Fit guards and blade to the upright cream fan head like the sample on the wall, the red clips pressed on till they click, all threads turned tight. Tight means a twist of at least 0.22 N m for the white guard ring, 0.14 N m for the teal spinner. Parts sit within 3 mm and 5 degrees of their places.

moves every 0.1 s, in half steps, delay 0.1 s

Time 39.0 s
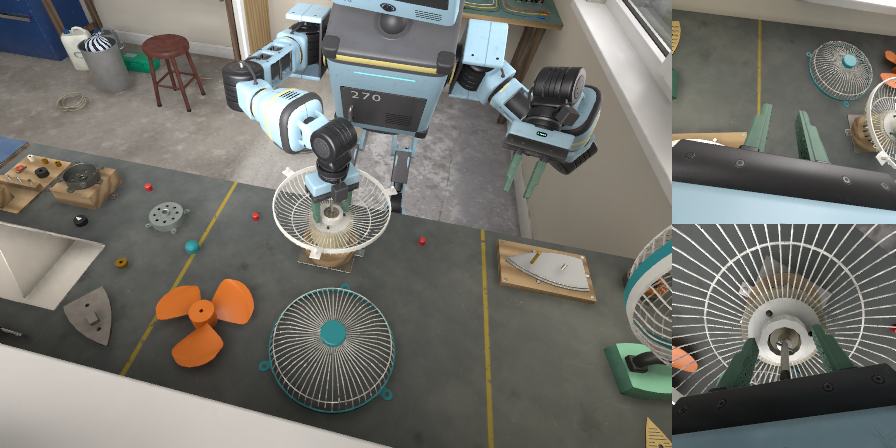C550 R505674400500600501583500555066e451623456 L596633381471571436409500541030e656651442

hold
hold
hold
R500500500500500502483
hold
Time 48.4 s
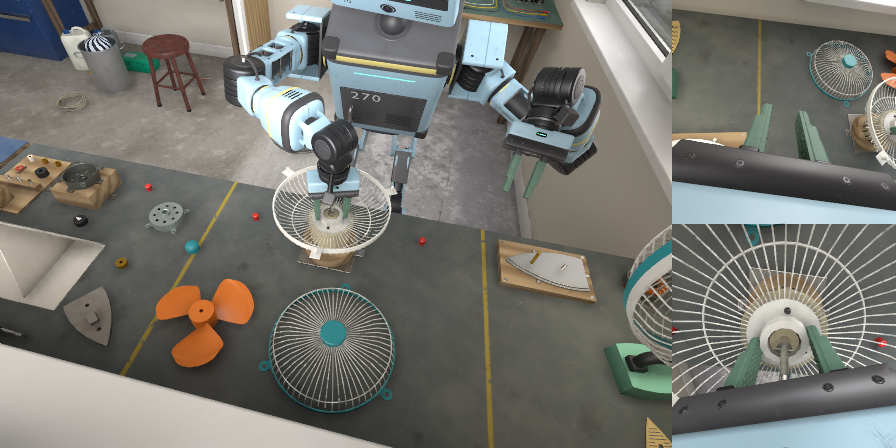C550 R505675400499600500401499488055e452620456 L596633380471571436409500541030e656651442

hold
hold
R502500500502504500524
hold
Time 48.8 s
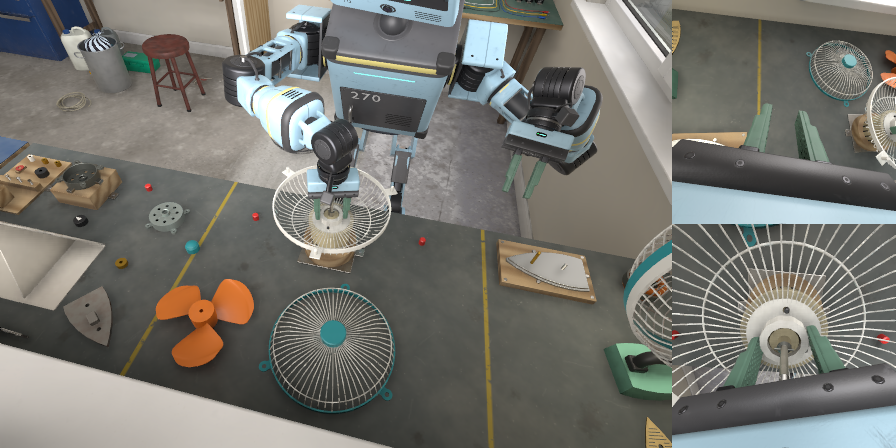C550 R505675400499600500401499489054e452620456 L596633380471571436409500541030e656651442

hold
hold
R498498500
R498478500
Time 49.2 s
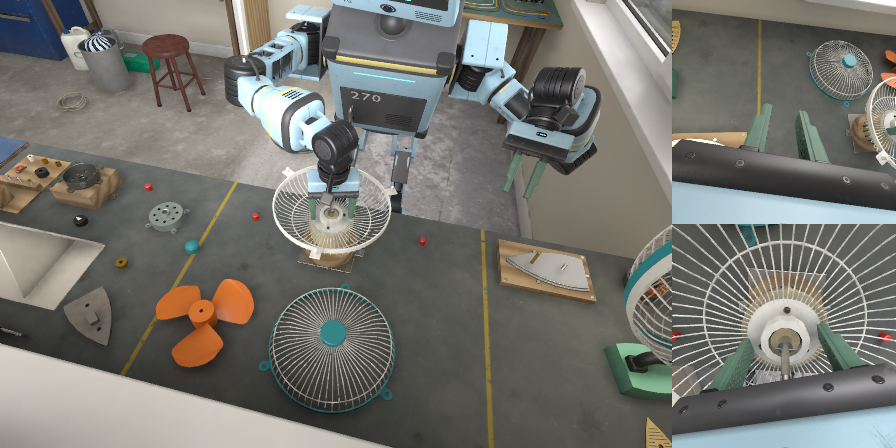C550 R505675400499600501400499491078e452620456 L596633381471571436409500541030e656651442

R500452500
R502426500
R498408499498500500500
R481408490490504500500e494448516
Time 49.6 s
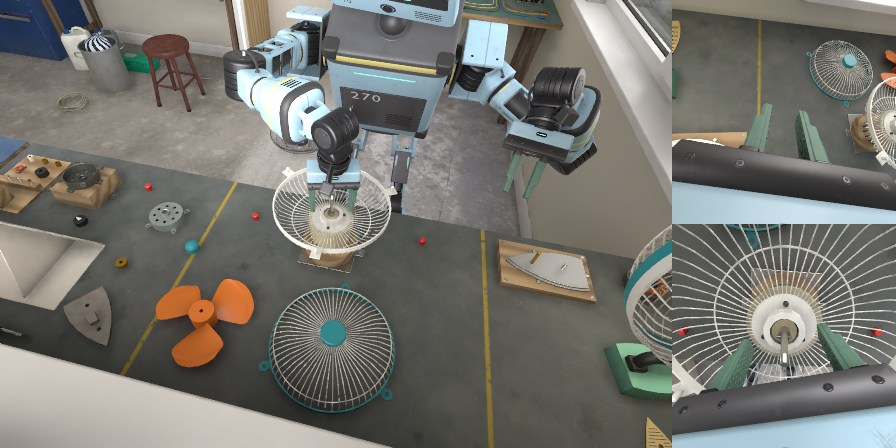C550 R505666400499600501400500491078e453616456 L596633380471571436409500541030e656651442

R462420480481510498500
R434452467473516498500
R413482455467518500500
R403500450467520502500
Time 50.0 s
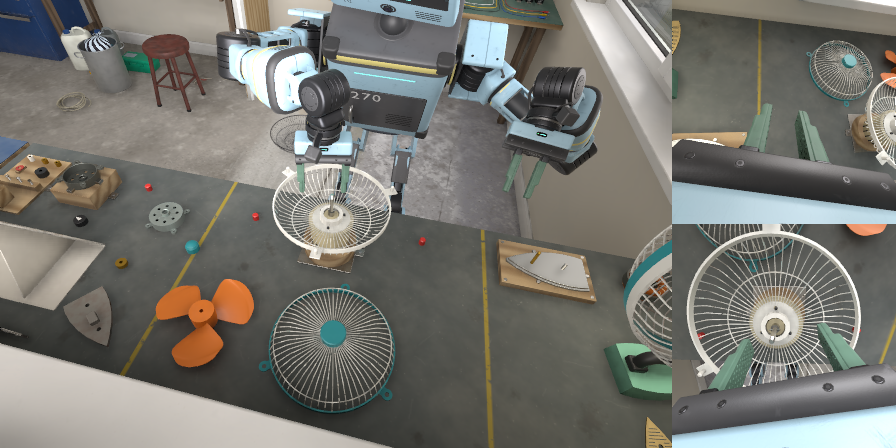C550 R497650396499599488400499498078e448607461 L596633381471571436409500541030e656651442

R406504453467518502500
R425504463474514502500
R444502475482510502500
R474500486490506502500
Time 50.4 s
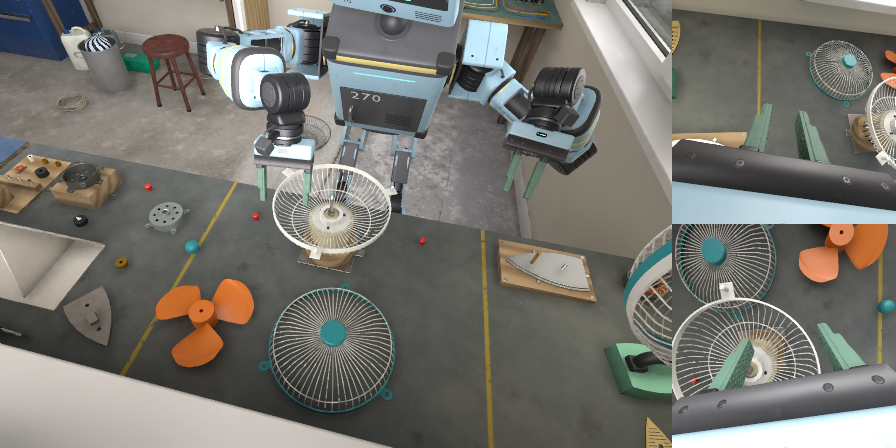C550 R478650386495594466401499511078e436609467 L596633381471571436409500541030e656652442

hold
hold
hold
R500500500 B501500500
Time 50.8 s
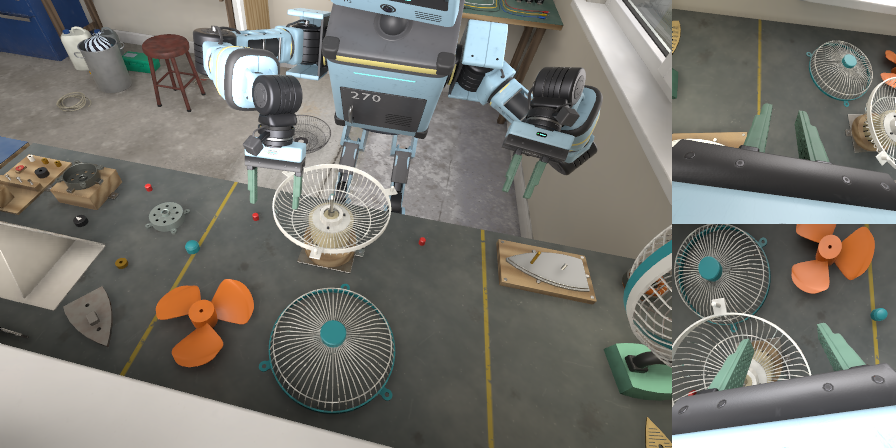C550 R475650385493592462401499514078e434610468 L596633381471571436409500541030e656651442

B510500500
B524500499
B537500498
B542500498
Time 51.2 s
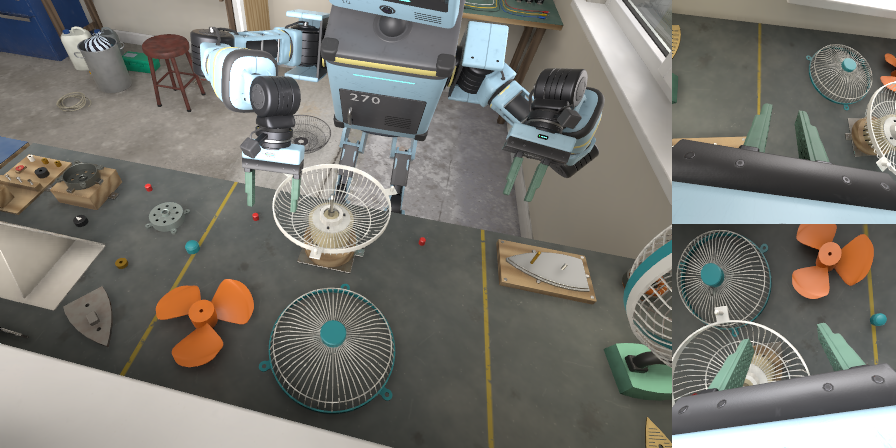C550 R473649379493592462401498514078e434610464 L595633375471571435409500541030e655651438

B535500499
B519500499
hold
hold
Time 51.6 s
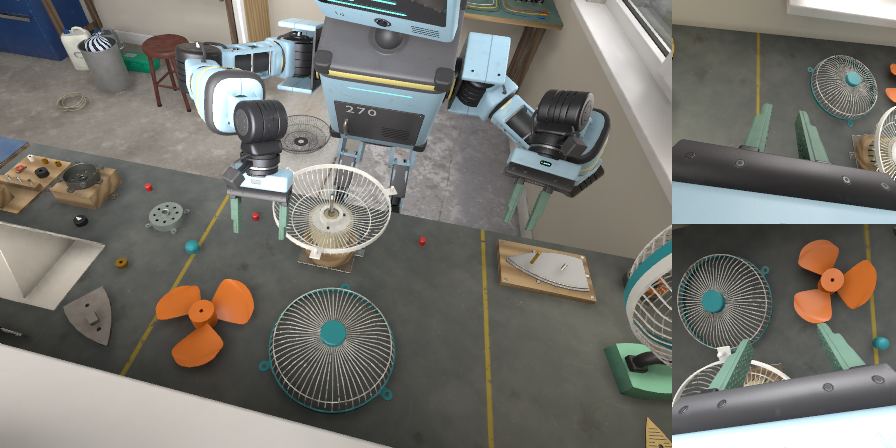C550 R469651366493593463401499514078e430610451 L591634361471571436409500542030e652651423

hold
hold
hold
hold
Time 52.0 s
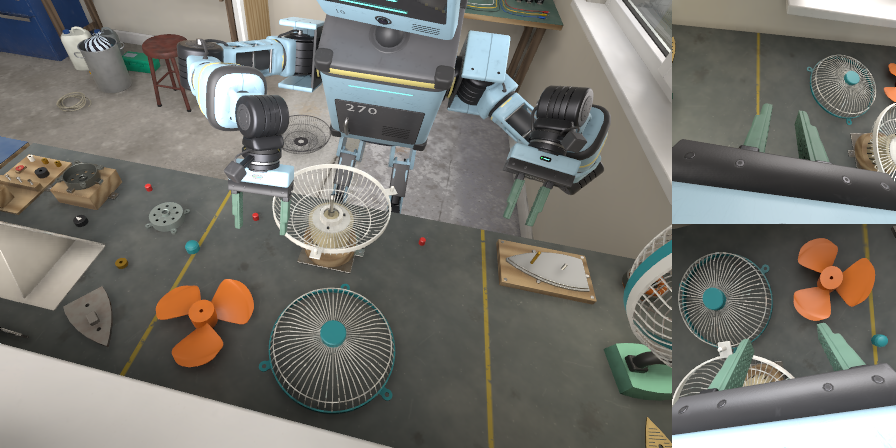C550 R470650367493592462401499514078e430610451 L591634362471571436409500542030e652651424

hold
R484516494494504501500
R467536483488506501500
R446558474480510503500
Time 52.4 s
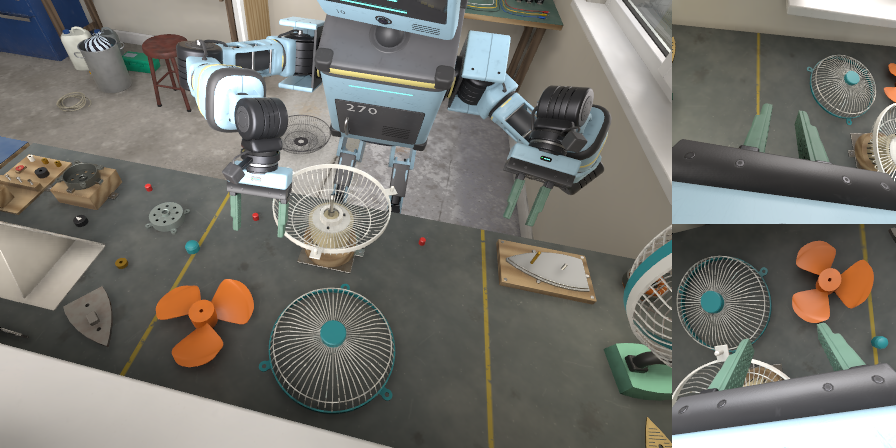C550 R468652366492591460401498516078e429610452 L591633363471571436409500542030e652651424

R432568467476514504500
R426574467475514506500
R426574467473514507500
R428574466473514507500
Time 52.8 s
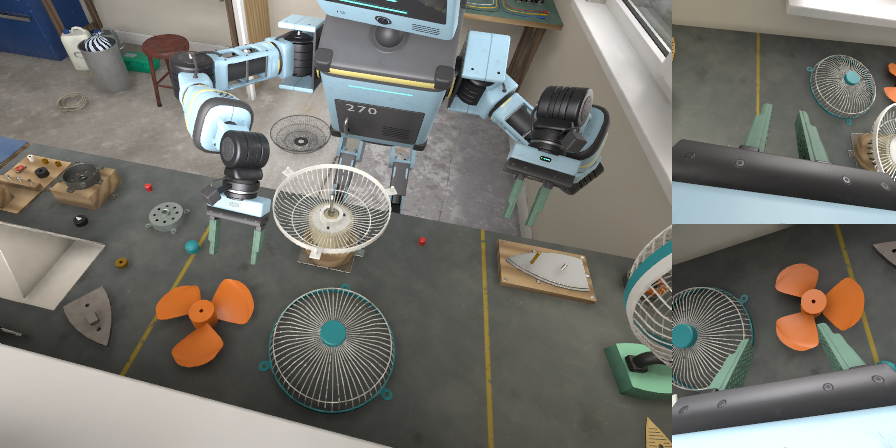C550 R454667360485583446403498525078e423619455 L591633362471571436409500542030e652651424

R431570470475514506500
R442558475479512507500
R458542481485508506500e497520503
R479520491e499504502
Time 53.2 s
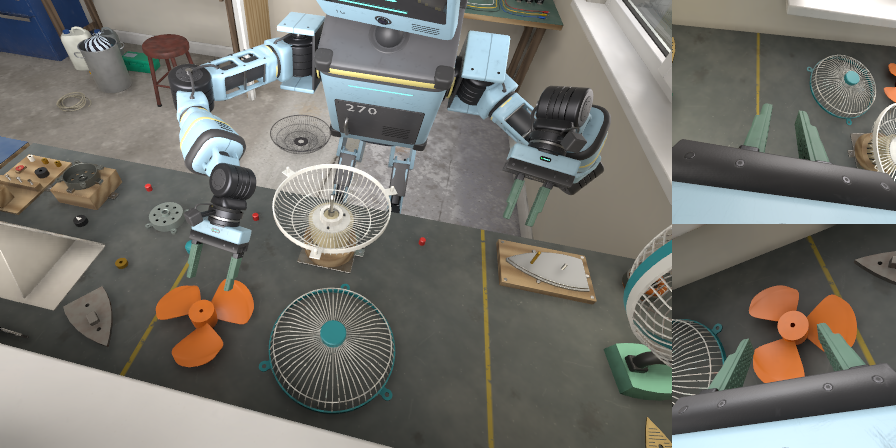C550 R440681354476572435406499534078e419629458 L591633362471571436409500542030e652651424

Re500500500
hold
R500498500
R498502499
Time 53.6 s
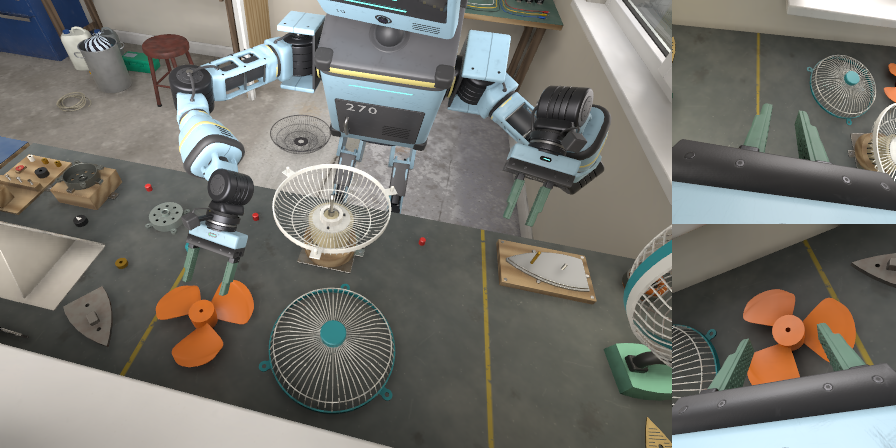C550 R439682353475570434406499535078e419629458 L591633363471571436409500542030e652651424

R493518489500502500500
R488538478
R487554470
R488558468
